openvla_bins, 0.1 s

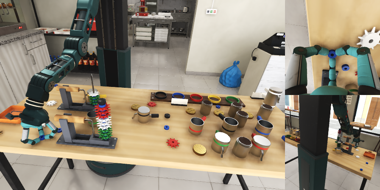R -419 184 693, -3 86 51, 44 -44 78, 20, tips 0 -20 136, 15 9 136, -15 9 136. Base. Camera 521, 3 -86 -51

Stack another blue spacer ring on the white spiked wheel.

128 128 128 128 128 128 7 128 128 128 128 128 128 129 128 127 128 128 128
